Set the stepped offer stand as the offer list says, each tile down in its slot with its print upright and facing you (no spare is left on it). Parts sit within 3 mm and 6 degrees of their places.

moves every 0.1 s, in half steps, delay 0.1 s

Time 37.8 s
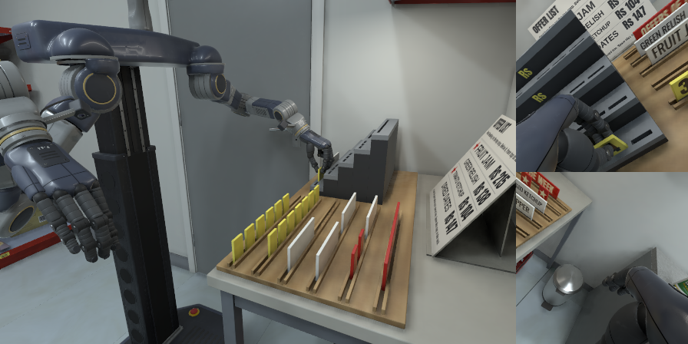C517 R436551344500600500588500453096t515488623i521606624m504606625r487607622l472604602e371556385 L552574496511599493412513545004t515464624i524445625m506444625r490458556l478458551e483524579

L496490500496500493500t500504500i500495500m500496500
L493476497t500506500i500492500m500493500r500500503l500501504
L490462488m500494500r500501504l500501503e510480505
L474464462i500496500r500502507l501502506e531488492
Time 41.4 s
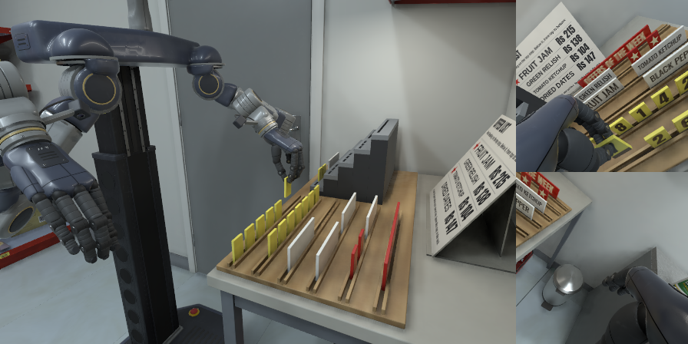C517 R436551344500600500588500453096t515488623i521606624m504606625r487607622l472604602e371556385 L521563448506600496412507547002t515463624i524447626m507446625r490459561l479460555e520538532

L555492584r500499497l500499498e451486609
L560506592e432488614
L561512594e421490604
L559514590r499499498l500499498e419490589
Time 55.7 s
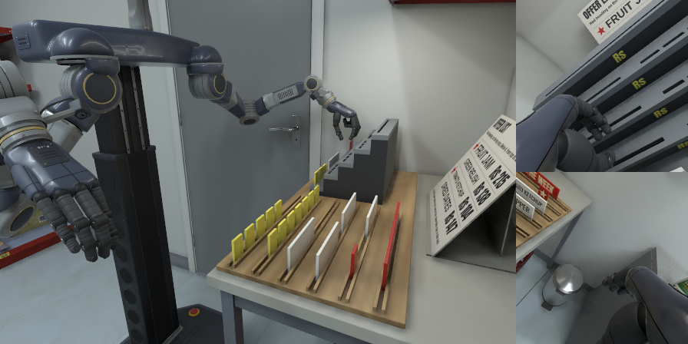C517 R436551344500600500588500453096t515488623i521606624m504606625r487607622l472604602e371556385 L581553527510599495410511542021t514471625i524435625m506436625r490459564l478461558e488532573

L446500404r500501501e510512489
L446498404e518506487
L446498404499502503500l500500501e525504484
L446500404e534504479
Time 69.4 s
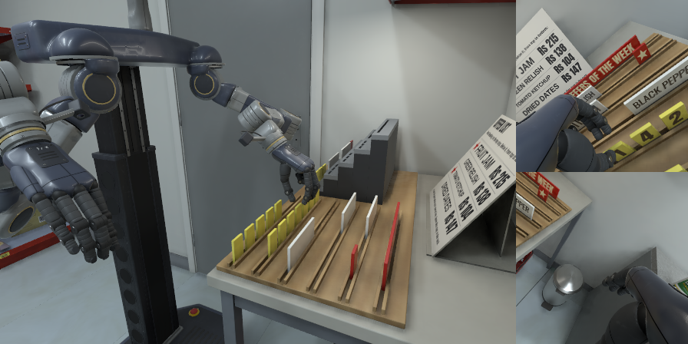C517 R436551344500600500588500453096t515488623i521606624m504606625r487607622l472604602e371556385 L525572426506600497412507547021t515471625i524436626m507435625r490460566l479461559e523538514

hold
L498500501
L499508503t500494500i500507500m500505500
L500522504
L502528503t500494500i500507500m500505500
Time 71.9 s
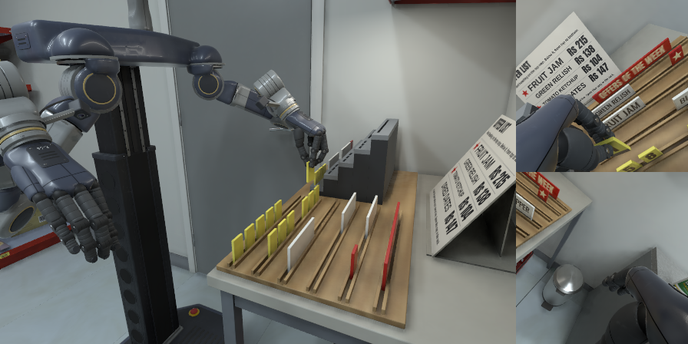C517 R436551344500600500588500453096t515488623i521606624m504606625r487607622l472604602e371556385 L536553446506600496412507548001t514462625i525448626m506444625r490459557l479459552e523531533

L549500589r499499499l500499499e448508587
L549500589500498500500e445508577
L550500591e443504571
L550502591e442504565
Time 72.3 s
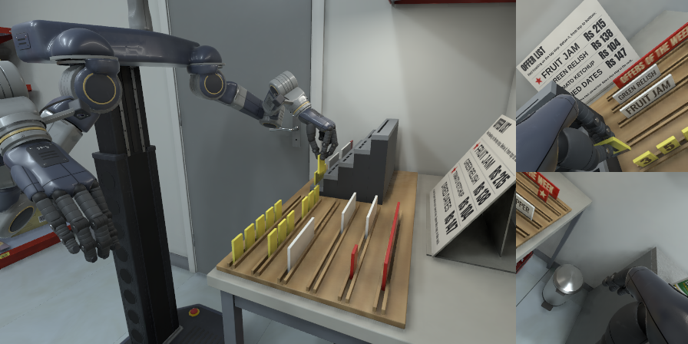C517 R436551344500600500588500453096t515488623i521606624m504606625r487607622l472604602e371556385 L547553465506600496412507547001t514462625i525448626m506444625r490458556l478458551e512533553

L550502591e444502554
L550500591499500498500e447502543
L548502588e451504535
L544508581e460500527
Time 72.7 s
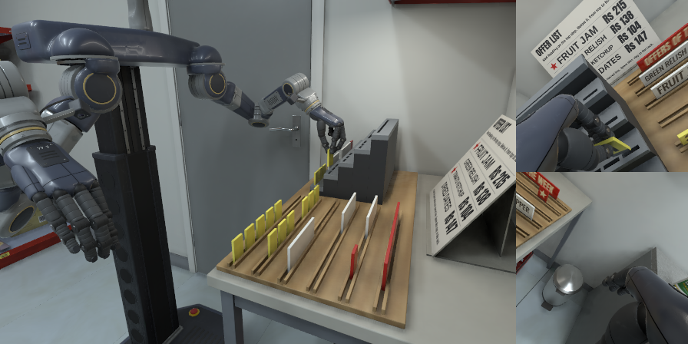C517 R436551344500600500588500453096t515488623i521606624m504606625r487607622l472604602e371556385 L559554485507600496412508547001t514462625i525448626m506444625r490458556l478458551e499534565

L536512565
L523516544
L510516524
hold
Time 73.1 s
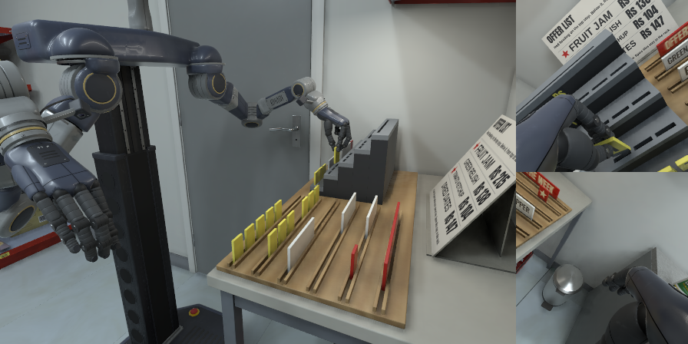C517 R436551344500600500588500453096t515488623i521606624m504606625r487607622l472604602e371556385 L567557500507600495412508547001t514462625i525448626m506444625r490458556l478458551e492535570

L498500501
Lt504485495r500499500
hold
L497498499500496500500
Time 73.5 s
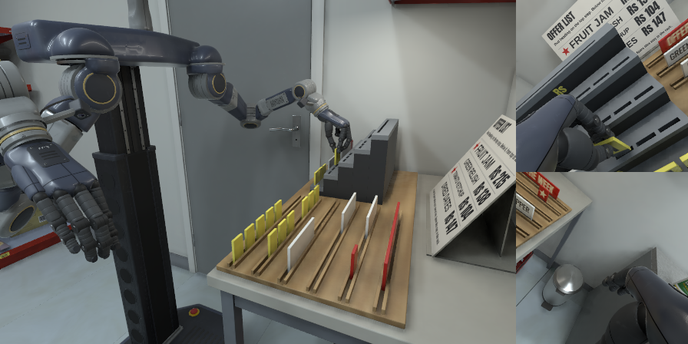C517 R436551344500600500588500453096t515488623i521606624m504606625r487607622l472604602e371556385 L567558501507600496412508547001t514462625i525448626m506444625r490458556l478458550e491535570

L497500499500490500500
L497500499498488501500
L497500499498486501500
L499498498498486501500
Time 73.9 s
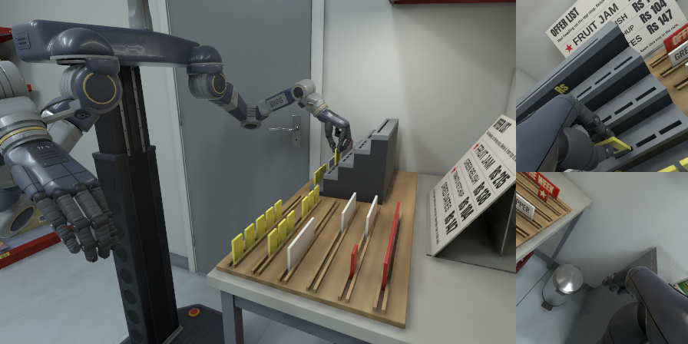C517 R436551344500600500588500453096t515488623i521606624m504606625r487607622l472604602e371556385 L567558500507600495410508542001t514462625i525448626m506444625r490457556l478458550e492536569

L499500498501486502500
L498500501501488502500
L498502501
hold
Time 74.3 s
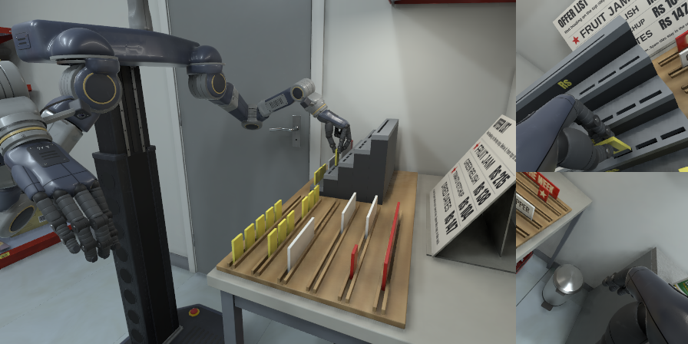C517 R436551344500600500588500453096t515488623i521606624m504606625r487607622l472604602e371556385 L567558500506600496406507532001t514462625i525448626m506444625r490457556l478458550e493536568

hold
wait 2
L497500502500502500500
L497502502
L497504502
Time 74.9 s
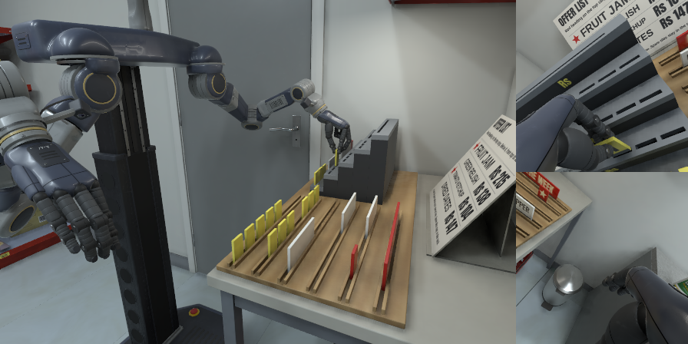C517 R436551344500600500588500453096t515488623i521606624m504606625r487607622l472604602e371556385 L567559500506600496406507533001t514462625i525448626m506444625r490457556l478458550e493537568

L498506501
L498508501
L498510501t505484494
L498510501e497500502
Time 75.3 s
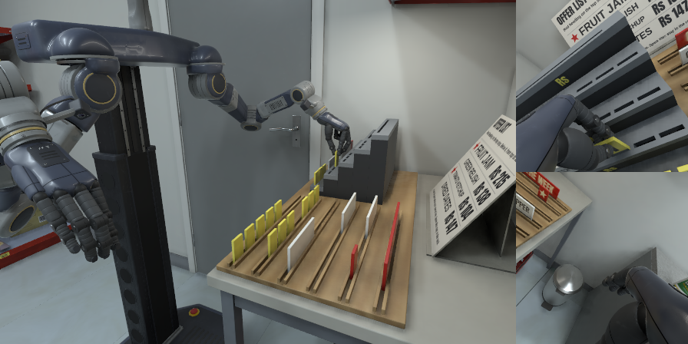C517 R436551344500600500588500453096t515488623i521606624m504606625r487607622l472604602e371556385 L567560500506600496406507533001t514462625i525448626m506444625r490457556l478458550e492538568

L498510501
L498510501
L498506501
L498502501
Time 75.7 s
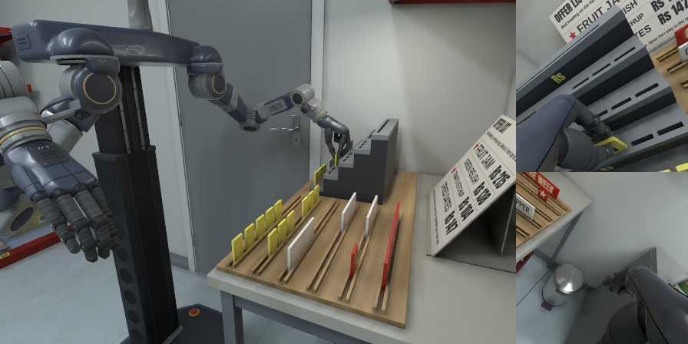C517 R436551344500600500588500453096t515488623i521606624m504606625r487607622l472604602e371556385 L567563500506600496406507533001t515462625i525448626m506445625r490457556l478458550e491538568

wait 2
L498500501t502492498i498505499m500503499
L498498501t500500501i500499500m500501500
L498498501499500498500t500501500i500498500m500498500
L497498502498500497500t501502499i501494501m500497500
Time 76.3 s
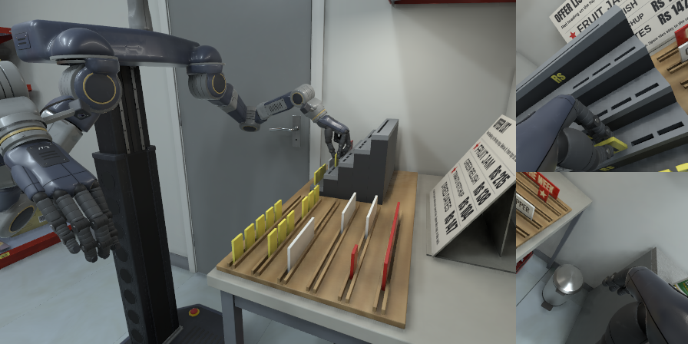C517 R436551344500600500588500453096t515488623i521606624m504606625r487607622l472604602e371556385 L567563500506600496406507533003t514464626i524448626m506444625r490457556l478458550e491538568

L497496502497500495500t501502499i501492501m500495500
L496492500496500493500t501506499i500487499m500492500r500501502l500501501
L493478497t500507500i500486500m500493500r500503503l501502505
L489464490t500504500i499491498m500497500r500502506l500501504
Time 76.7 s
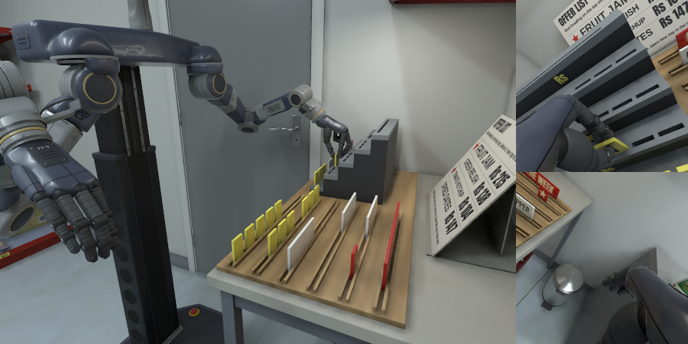C517 R436551344500600500588500453096t515488623i521606624m504606625r487607622l472604602e371556385 L567562500509599494406511533012t515467625i524442628m506439625r490458556l478458551e489540568

L476466470500502500500i500497499m500499500r500501504l500500504
L462478451500504500500i500501499l501501504e525490491
L447494432501504502500r500500502e531496485
L439506422501504502500r500500502l501501503e535506473
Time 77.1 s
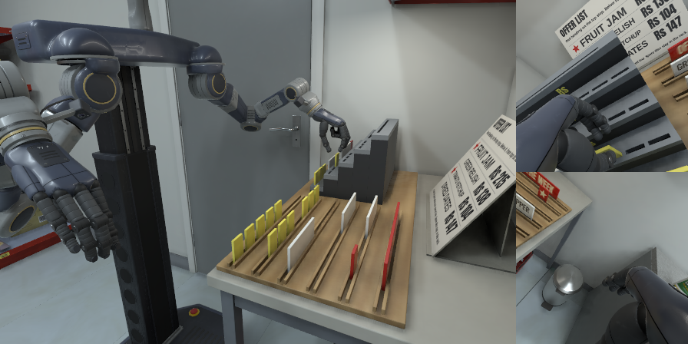C517 R436551344500600500588500453096t515488623i521606624m504606625r487607622l472604602e371556385 L562556494510599493407512534022t515471625i524434625m506435625r490460562l478460556e493538567

L437512419501504502500r500500502e538512462
L437512419500504500500r500500502e541512453
L436512417502504499500r500500502e548510449
L436512417501504502500e551508439
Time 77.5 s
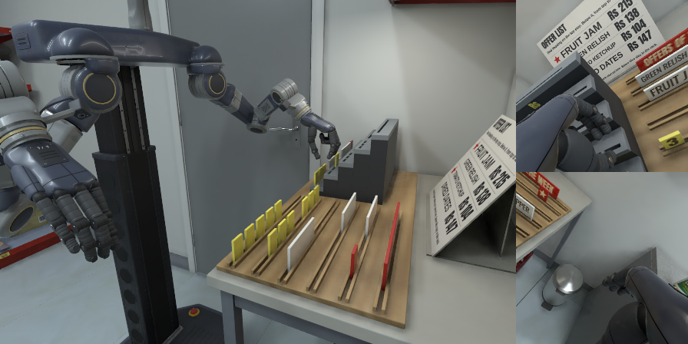C517 R436551344500600500588500453096t515488623i521606624m504606625r487607622l472604602e371556385 L549558476509599494408511537021t515471625i524435625m506435625r490460565l479461559e501540560

L437512419501504502500e551508430
L437512419e550508421
L437512419500504500500e546508412
L437512419501504502500e540506406
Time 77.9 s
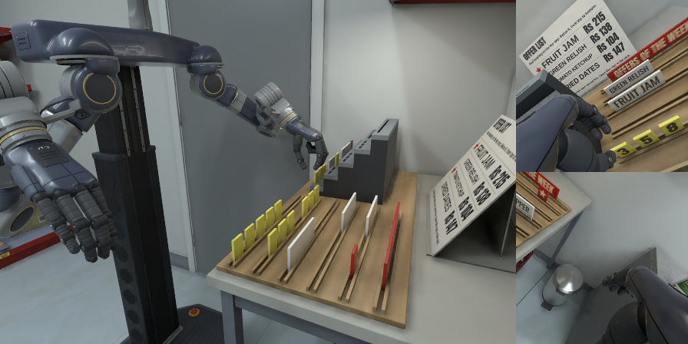C517 R436551344500600500588500453096t515488623i521606624m504606625r487607622l472604602e371556385 L535561458508599494408510539021t515471625i524435625m506435625r490460566l479461559e512541545

L438512421501504502500e532506402
L437512419500504500500e525504397
L437512419500504500500e517502395
L437512419500504500500e507500394
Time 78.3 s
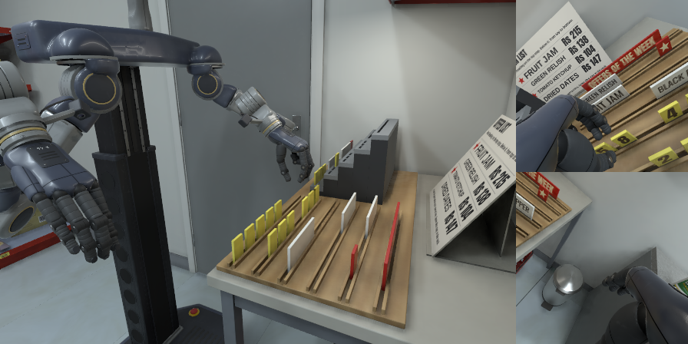C517 R436551344500600500588500453096t515488623i521606624m504606625r487607622l472604602e371556385 L522564440508600495410509542021t515471625i524435625m506435625r490460566l479461559e519543523

L438512421500504500500e497500398
L438514421501504502500e489498400
L441516426501504502500e484498411
L447518434500506500500e481498425
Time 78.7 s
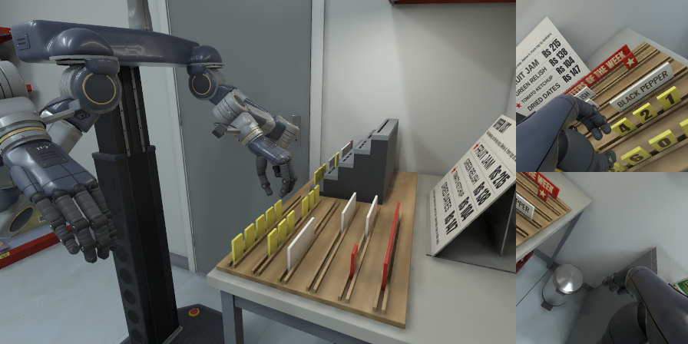C517 R436551344500600500588500453096t515488623i521606624m504606625r487607622l472604602e371556385 L508567422507600496411508544021t515471625i524435625m506435625r490460566l479461559e519542500

L462520455
L480522475500504500500
L489514490
hold
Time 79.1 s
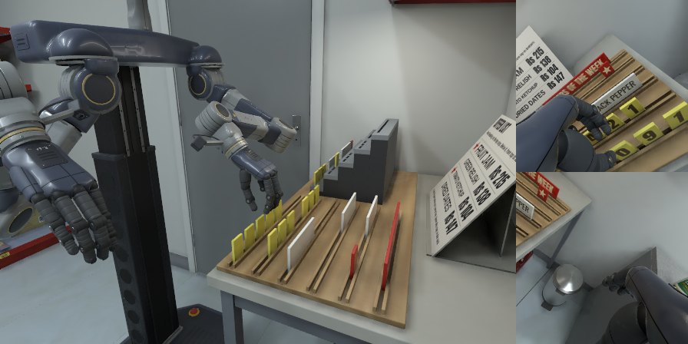C517 R436551344500600500588500453096t515488623i521606624m504606625r487607622l472604602e371556385 L500571411507600497412507547021t515471625i524435625m506435625r490460566l479461559e515543488

hold
hold
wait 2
L500500504
L502500506
